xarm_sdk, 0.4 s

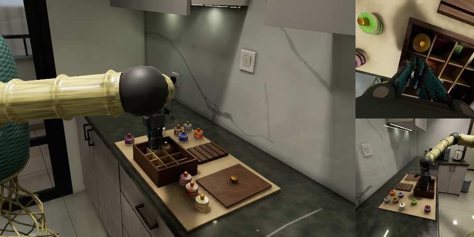R 664 32 85, 1 0 -100, 28 -96 0, 8. Base. Camera 458 -1013 656, 26 88 -39, 96 -27 3
arm.set_servo_cartesian([664.0, 31.5, 85.3, 179.9, -0.3, 16.0])
arm.set_gripper_position(57)
base.move(0.0, 0.0, 0.0)

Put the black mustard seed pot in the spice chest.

arm.set_servo_cartesian([663.1, 31.5, 80.1, 179.9, -0.4, 16.0])
arm.set_gripper_position(0)
